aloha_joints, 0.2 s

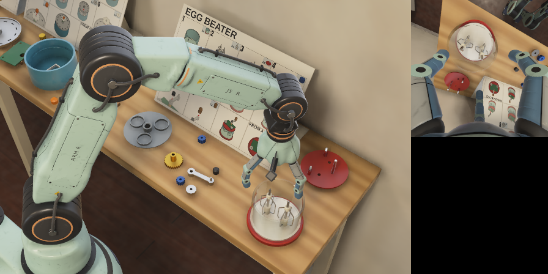R joints 39 14 99 6 60 -126, 361 -294 160, 0 -2 -100, 10 99 -2, 117, tips 0 -68 147, 57 33 148, -57 33 147. Torso joints 249. Base. Camera -312 -646 1170, 50 41 -76, 64 -77 0
[0.683, 0.238, 1.722, 0.101, 1.049, -2.197, 0.83, 0.000, -0.068, 0.147, 0.057, 0.033, 0.148, -0.057, 0.033, 0.147, 0.249, 0.000, 0.000, 0.000]

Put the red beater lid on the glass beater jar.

[0.668, 0.262, 1.639, 0.095, 1.107, -2.097, 1.00, 0.000, -0.082, 0.146, 0.070, 0.041, 0.147, -0.070, 0.041, 0.147, 0.249, 0.000, 0.000, 0.000]
